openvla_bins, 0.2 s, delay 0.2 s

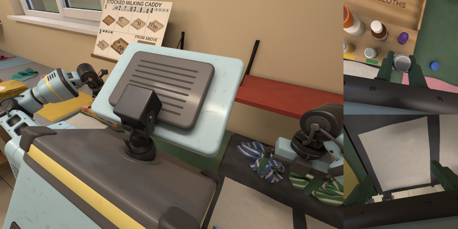R 319 185 465, -5 82 57, 86 32 -39, 110. L -327 -74 877, 18 49 85, 88 31 -37, 27. Base. Camera 607, 5 -82 -57

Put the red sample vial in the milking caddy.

128 128 128 128 128 128 255 98 117 142 129 123 125 0 128 128 128
